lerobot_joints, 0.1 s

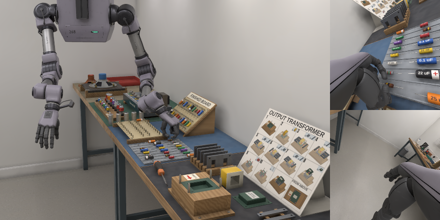R joints 26 -12 61 164 51 -172, 621 -38 901, 0 -1 -100, 100 0 0, 96, tips 15 -12 123, 26 105 124, 5 106 125, -16 106 122, -40 102 103. L joints -17 18 87 -23 -56 82, 332 482 822, 3 3 -100, -46 -89 -4, 4, tips 16 -33 108, 22 -59 109, 5 -43 73, -11 -40 65, -27 -38 59. Torso joints 606. Base. Camera 2290 503 1516, -96 -3 -27, -3 100 1
{"right_j1.pos": 26.4, "right_j2.pos": -12.2, "right_j3.pos": 61.2, "right_j4.pos": 163.8, "right_j5.pos": 51.4, "right_j6.pos": -172.4, "right_grip.pos": 100, "right_thumb_x.pos": 15.0, "right_thumb_y.pos": -12.0, "right_thumb_z.pos": 123.1, "right_index_x.pos": 25.9, "right_index_y.pos": 105.4, "right_index_z.pos": 124.4, "right_middle_x.pos": 5.0, "right_middle_y.pos": 106.3, "right_middle_z.pos": 125.3, "right_ring_x.pos": -16.1, "right_ring_y.pos": 106.2, "right_ring_z.pos": 121.7, "right_little_x.pos": -39.7, "right_little_y.pos": 102.0, "right_little_z.pos": 103.2, "left_j1.pos": -17.3, "left_j2.pos": 17.9, "left_j3.pos": 86.9, "left_j4.pos": -23.5, "left_j5.pos": -56.0, "left_j6.pos": 81.6, "left_grip.pos": 4, "left_thumb_x.pos": 15.7, "left_thumb_y.pos": -32.5, "left_thumb_z.pos": 107.8, "left_index_x.pos": 22.0, "left_index_y.pos": -59.0, "left_index_z.pos": 108.8, "left_middle_x.pos": 5.0, "left_middle_y.pos": -43.4, "left_middle_z.pos": 73.2, "left_ring_x.pos": -11.3, "left_ring_y.pos": -40.2, "left_ring_z.pos": 65.1, "left_little_x.pos": -27.1, "left_little_y.pos": -37.8, "left_little_z.pos": 58.9, "t1.pos": 606.3, "forward.pos": 0.0, "left.pos": 0.0, "turn_left.pos": 0.0}

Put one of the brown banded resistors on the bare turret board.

{"right_j1.pos": 26.5, "right_j2.pos": -12.2, "right_j3.pos": 61.1, "right_j4.pos": 163.8, "right_j5.pos": 51.4, "right_j6.pos": -172.4, "right_grip.pos": 100, "right_thumb_x.pos": 15.0, "right_thumb_y.pos": -12.0, "right_thumb_z.pos": 123.1, "right_index_x.pos": 25.9, "right_index_y.pos": 105.4, "right_index_z.pos": 124.4, "right_middle_x.pos": 5.0, "right_middle_y.pos": 106.3, "right_middle_z.pos": 125.3, "right_ring_x.pos": -16.1, "right_ring_y.pos": 106.2, "right_ring_z.pos": 121.8, "right_little_x.pos": -39.7, "right_little_y.pos": 102.0, "right_little_z.pos": 103.2, "left_j1.pos": -16.7, "left_j2.pos": 17.4, "left_j3.pos": 84.2, "left_j4.pos": -24.6, "left_j5.pos": -53.5, "left_j6.pos": 82.5, "left_grip.pos": 5, "left_thumb_x.pos": 15.7, "left_thumb_y.pos": -32.3, "left_thumb_z.pos": 108.5, "left_index_x.pos": 22.0, "left_index_y.pos": -60.8, "left_index_z.pos": 109.5, "left_middle_x.pos": 5.0, "left_middle_y.pos": -43.4, "left_middle_z.pos": 73.5, "left_ring_x.pos": -11.3, "left_ring_y.pos": -40.2, "left_ring_z.pos": 66.1, "left_little_x.pos": -26.9, "left_little_y.pos": -38.0, "left_little_z.pos": 59.2, "t1.pos": 606.3, "forward.pos": 0.0, "left.pos": 0.0, "turn_left.pos": 0.0}
